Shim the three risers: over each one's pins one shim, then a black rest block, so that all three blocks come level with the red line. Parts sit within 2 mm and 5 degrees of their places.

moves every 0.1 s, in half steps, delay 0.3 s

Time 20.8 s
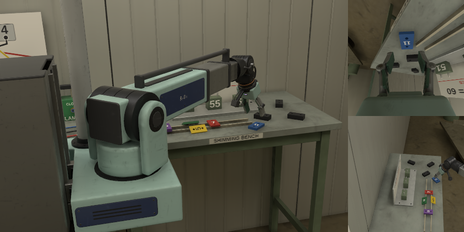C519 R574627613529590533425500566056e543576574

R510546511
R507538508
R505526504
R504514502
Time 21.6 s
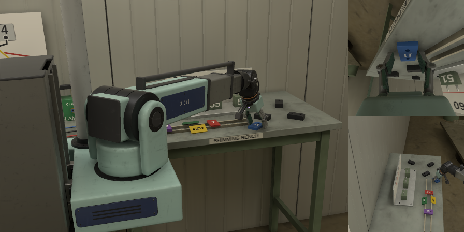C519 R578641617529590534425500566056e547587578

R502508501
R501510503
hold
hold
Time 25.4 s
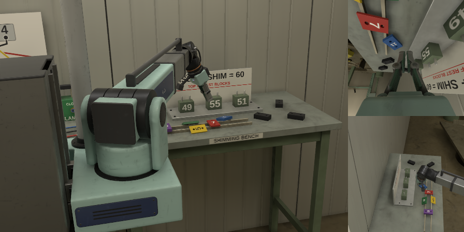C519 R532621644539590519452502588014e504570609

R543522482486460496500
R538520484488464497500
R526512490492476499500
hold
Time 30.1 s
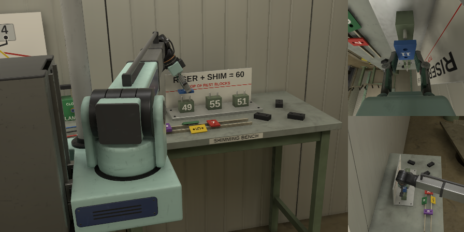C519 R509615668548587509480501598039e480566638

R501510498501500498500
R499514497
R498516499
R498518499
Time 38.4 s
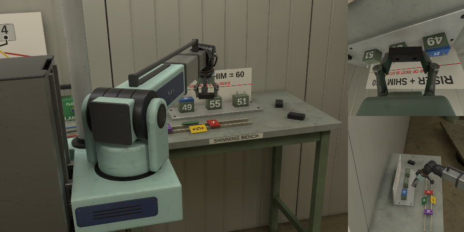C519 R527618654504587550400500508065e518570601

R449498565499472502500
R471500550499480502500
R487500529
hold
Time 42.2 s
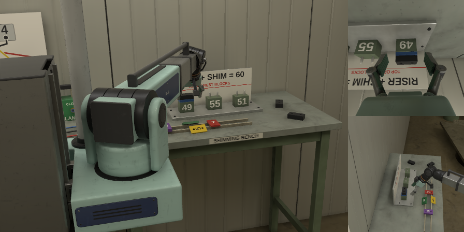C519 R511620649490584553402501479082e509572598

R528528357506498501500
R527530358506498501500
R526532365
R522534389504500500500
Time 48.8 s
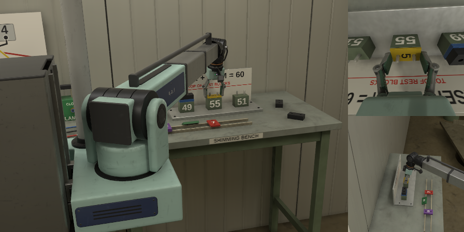C519 R539625674496598521402500480065e533570638

hold
hold
hold
hold
hold
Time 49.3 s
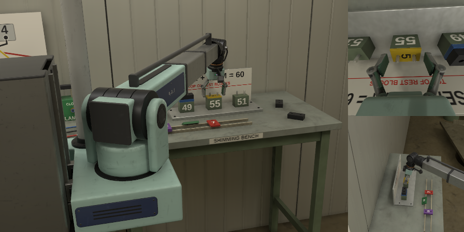C519 R539625674496598521402500480082e533570638

hold
R505494480502506501500
R510488458504510500500
R521478424507518499500
R533474403510524498500
R558478401512528497500
R586486412512532497500
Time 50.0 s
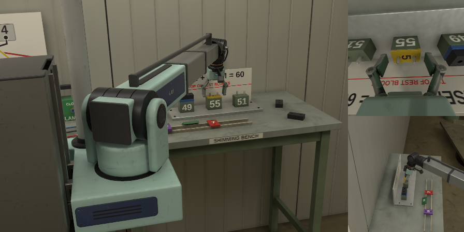C519 R540625671496597522402500483082e533569635

R610498432512532497500
R625506447512532497500
R632510457512530497500
R634510462512530497500
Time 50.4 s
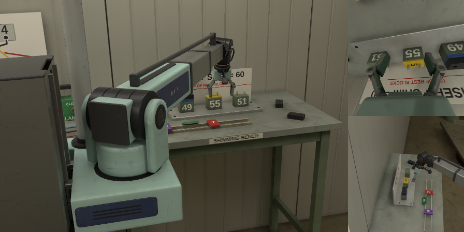C519 R548621656501596528400502497082e537567618

R636510463512530497500
R636510463512530497500
R636510461512530497500
R636510463512530497500
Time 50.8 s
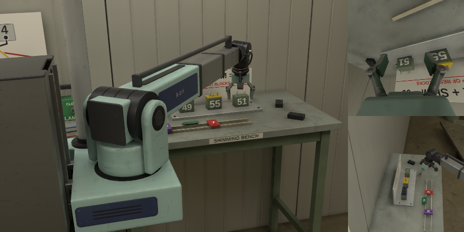C519 R568622648508594534401503514082e551569607

R636510463512530497500
R636512463512528497500
R636514463511528496500
R628516466510526498500
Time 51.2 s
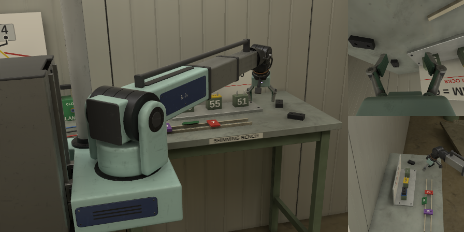C519 R590624642515591539405502531082e567572600

R605520477510524498500
R578524487510522498500
R546520495507516499500
R522512499503510497500
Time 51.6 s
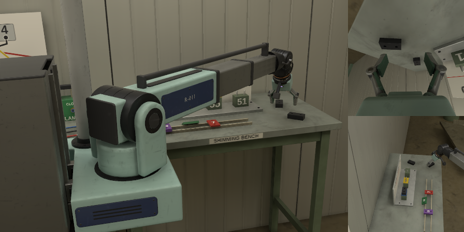C519 R612626636522588541411501545082e583575594

hold
hold
R500500500500500500500
hold
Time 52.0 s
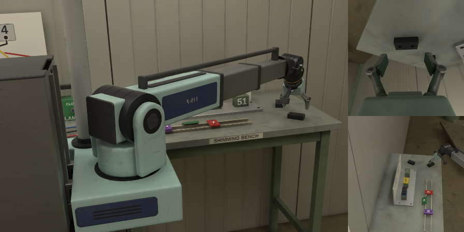C519 R622629635527586543416500554082e589579592

hold
R504516511
R510532522
R513548530
R514552528
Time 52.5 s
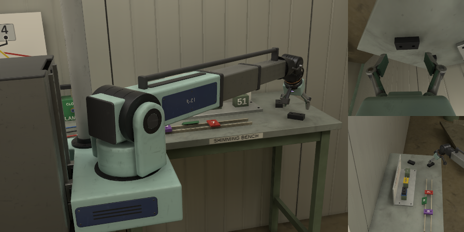C519 R622629635528586543416500554082e589579592

R510550522
R507544514
R505530509
hold
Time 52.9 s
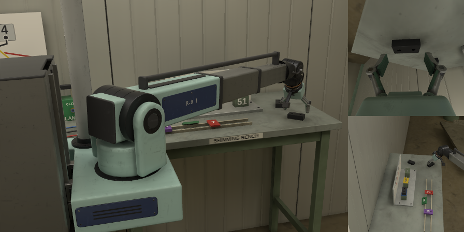C519 R624635639528586543416500554082e591584596

hold
hold
hold
R500500500500500500460
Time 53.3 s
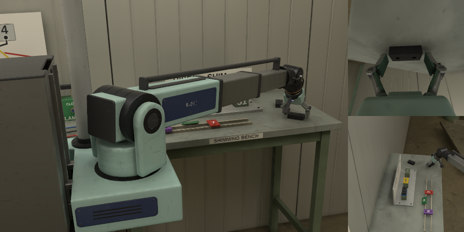C519 R625641640528586543416500554082e592589598

R500500500500500500460
R500500500500500500460
R500500500500500500460
R500502500500500500490
R500502500500500500490
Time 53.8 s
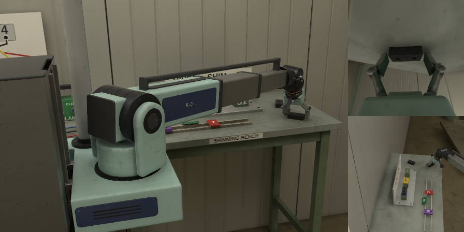C519 R625641641528586543416500554073e592590598

R500498500500500500490
R500482500
R495460502500498500500
R475440506500494500500
R451432511500488500500
R418438520500482500500
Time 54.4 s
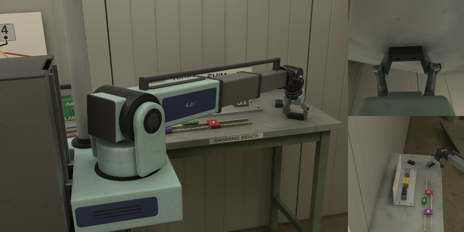C519 R625641640528586543416500554066e592589598

R394450526500476500500
R377460530500472500500
R371464533500470500500
R369468533500470500500
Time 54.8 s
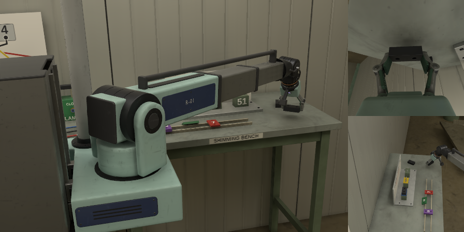C519 R618631642525586544413500550066e588581598

R369468533500468500500
R366468534502468501500
R369466533502468501500
R366468534500470500500
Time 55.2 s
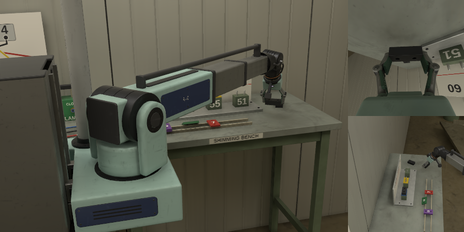C519 R598626647518586547407500536065e573576600

R367468532500470500500
R367468532500470500500
R368468534500468500500
R371470542500468500500
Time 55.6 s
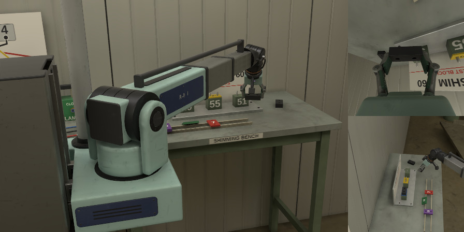C519 R577621653510586550402500519065e558572603

R380474551500468500500
R398482561501470503500
R420490569501472503500
R447496568502478501500
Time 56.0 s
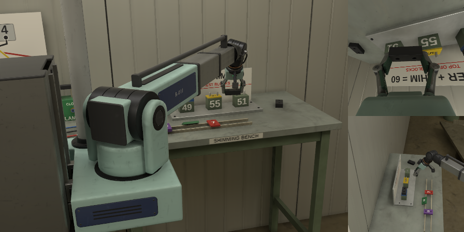C519 R556616659502586551400501502065e543567608

R465500559500482500500
R481500537500488500500
hold
R497498507
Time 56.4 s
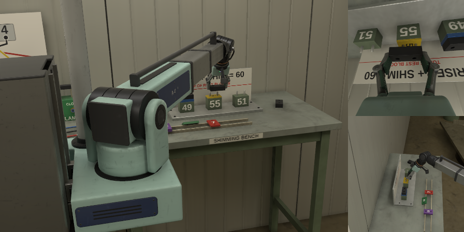C519 R542614669493586550401500486065e536566618

hold
hold
hold
R500506500
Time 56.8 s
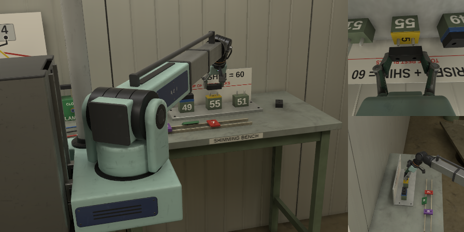C519 R539614674490586550402500481066e535566623

R500516500500502500500
R500524500
R500524500
R501524498
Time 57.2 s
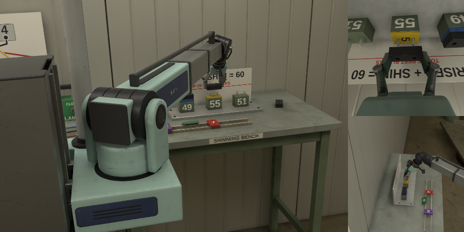C519 R539615674490586550402500481065e535566623

R501522498
R501524498
R500522500
R500516500
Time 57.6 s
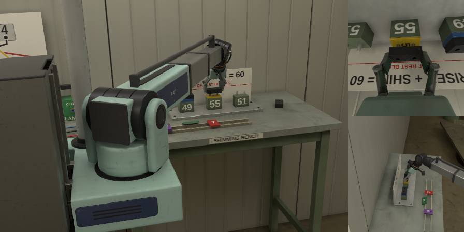C519 R539619674491586550402500482065e535570623

hold
hold
hold
R498502499500500500516
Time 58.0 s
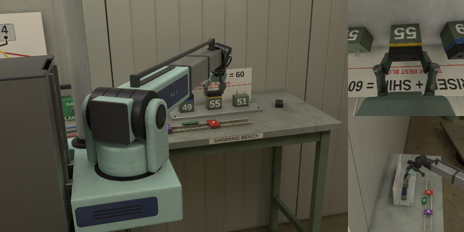C519 R539623675491586550402500482066e535573623

hold
hold
hold
hold
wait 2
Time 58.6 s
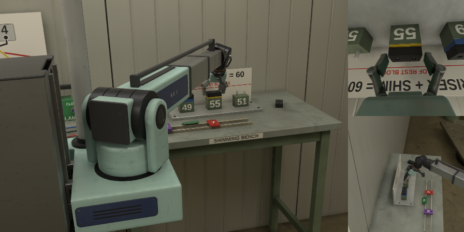C519 R539623674491586550402500482082e535574623

hold
R505492478498500499500
R506484452494500499500
R498476418486500496500
R481476392482500496500
R455488381478500495500
R429498380477500496500
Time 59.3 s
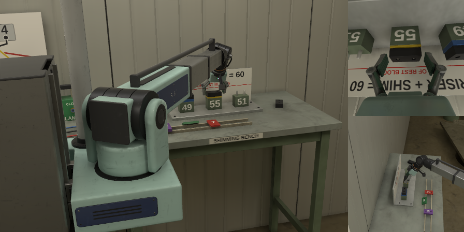C519 R540622672491587549402500482082e535572621

R411508387477498496500
R403514390477498496500
R401518394477500496500
R403524399479500497500
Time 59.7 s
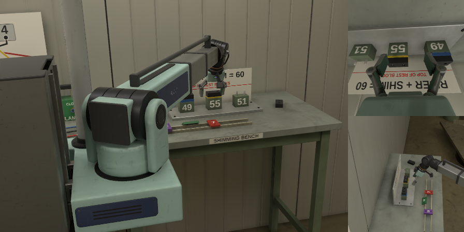C519 R534619654493591540402500482082e528568608

R420530420480500495500
R442532445482498496500
R467526472
R483514488492500499500
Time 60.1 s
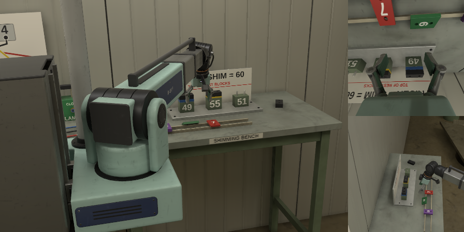C519 R518622637495596529402500481082e513568597

hold
hold
hold
hold
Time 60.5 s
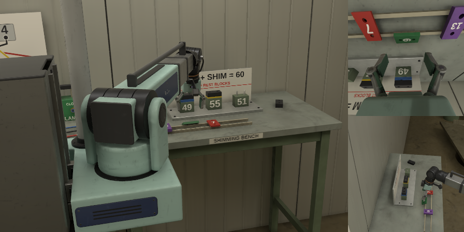C519 R511626630496598521402501481082e506571594

R499522502
R498542504
R497556501
R499558497
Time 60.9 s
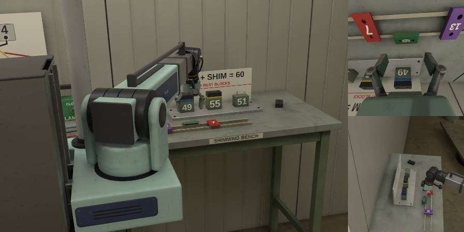C519 R510626630497598520402500481082e505571594

R499552493
R501546492
R501530494
hold
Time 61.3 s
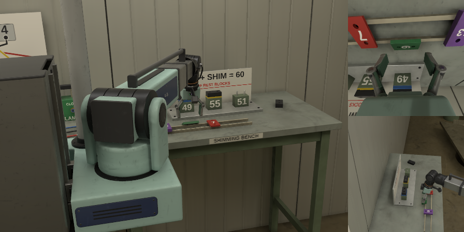C519 R510635630496598520402500481082e505577594

hold
hold
hold
R500500500502500501460
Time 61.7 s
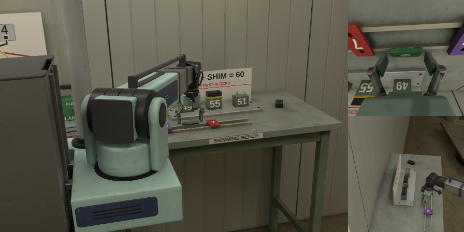C519 R510640629496598520402500481082e505582593

R500500500502500501460
R500500500500500500460
R500500500500500500460
R500500500499500502490
R500500500499500502490
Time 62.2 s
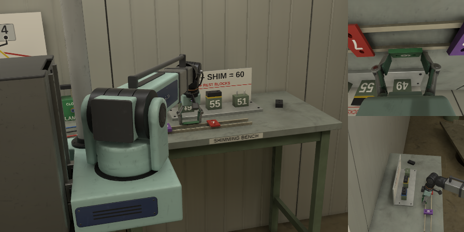C519 R510640629496598521402500481065e505582593

R502490501500500500490
R502470501
R513450506502500501500
R529438518506500501500
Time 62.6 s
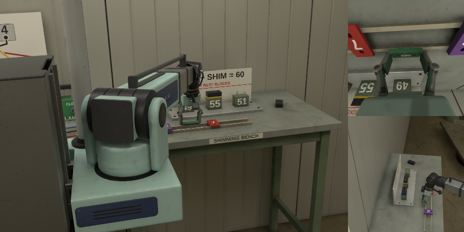C519 R510640629496598521402500481065e506582593

R555440534510500502500
R582450551516500503500
R600462561520500505500
R612468568523500504500
